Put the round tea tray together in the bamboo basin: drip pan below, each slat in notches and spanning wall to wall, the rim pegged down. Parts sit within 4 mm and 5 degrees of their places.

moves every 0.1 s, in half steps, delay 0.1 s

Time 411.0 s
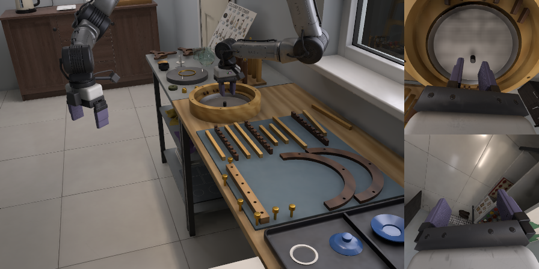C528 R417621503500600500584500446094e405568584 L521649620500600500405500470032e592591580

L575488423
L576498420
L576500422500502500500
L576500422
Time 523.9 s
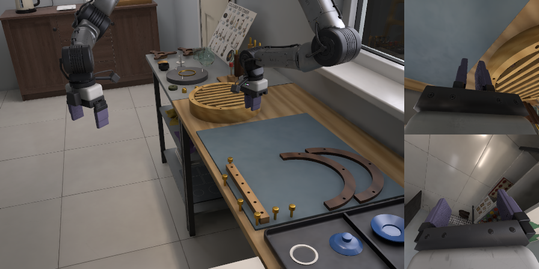C528 R417621503500600500584500446094e405568584 L543647573500600500432500574019e596570515

L565500409500462500500
L565500409500460500500
L567500409500460500500
L567500410500460500500
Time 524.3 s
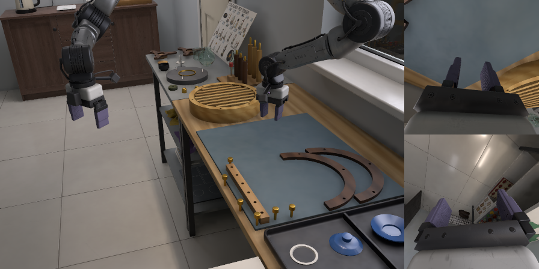C528 R417621503500600500584500446094e405568584 L557647553500600500414500551048e611552511

L567500410500462500500
L565500409500462500500
L567500409500460500500
L567500409500460500500
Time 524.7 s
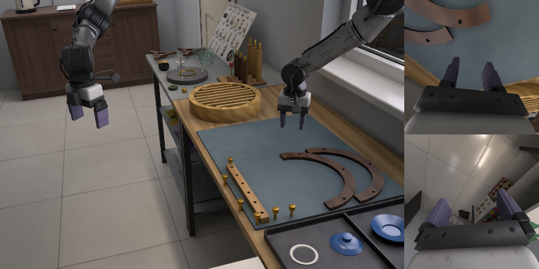C528 R417621503500600500584500446094e405568584 L571647534500600500403500524048e620538511

L567500410500460500500
L565500409499462498500
L565500409499462498500
L564500412498462501500
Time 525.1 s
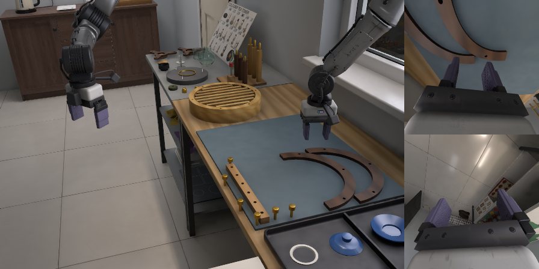C528 R417621503500600500584500446094e405568584 L586647515500600501400500495048e624528511

L556498424498468501500
L544498439500474500500
L527500461500482500500
L515500479500490500500
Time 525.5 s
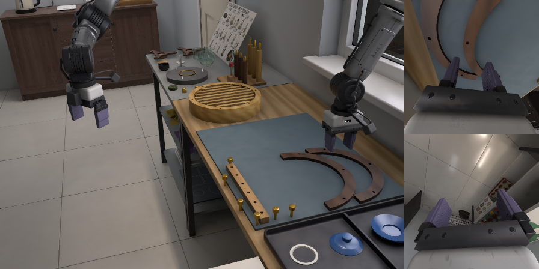C528 R417621503500600500584500446094e405568584 L597647500500600500404500473048e625525511

L506500493
hold
hold
L500500500
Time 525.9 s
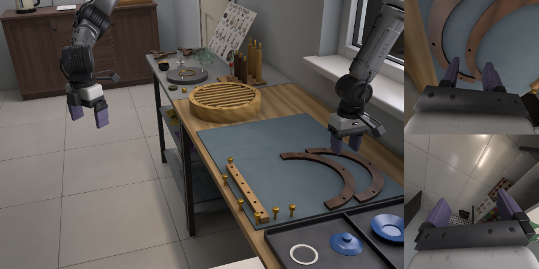C528 R417621503500600500584500446094e405568584 L598647499500600500405500470048e625525511

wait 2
L500520500
L500542500
L501560502e469548482
L501568502e465554484
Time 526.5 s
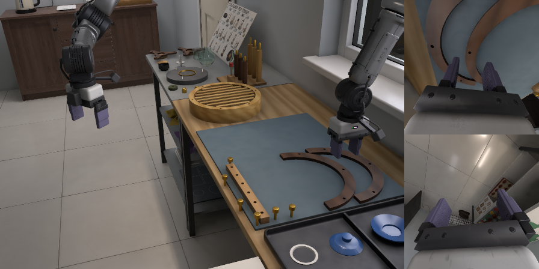C528 R417621503500600500584500446094e405568584 L598653498500600500405500470048e622531509

L499560498
L501544502
L502522499
hold
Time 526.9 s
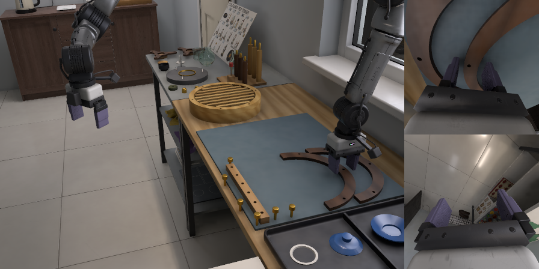C528 R417621503500600500584500446094e405569584 L598665499500600500404500470048e617539508

L500500500
L500500500499500498460
L500500500500500500460
L500500500500500500460
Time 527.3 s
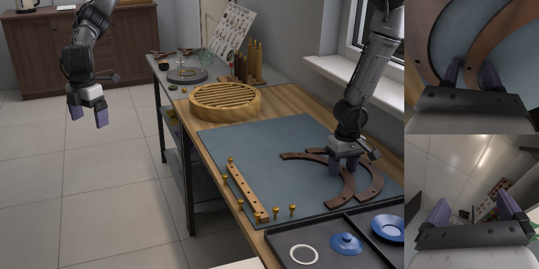C528 R417621503500600500584500446094e405569584 L598665499500600500405500470048e617539508

L500500500500500500460
L500500500500500500463
hold
hold
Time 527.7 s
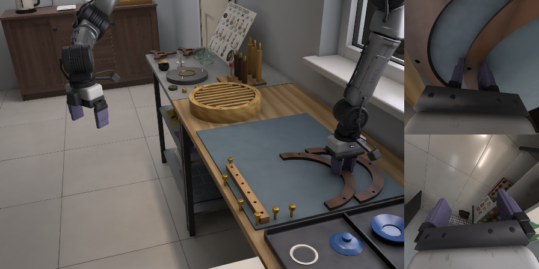C528 R417621503500600500584500446094e405569584 L598665498500600500405500470029e617539508

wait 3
L500480500
L499456503
L497430510
L492416527
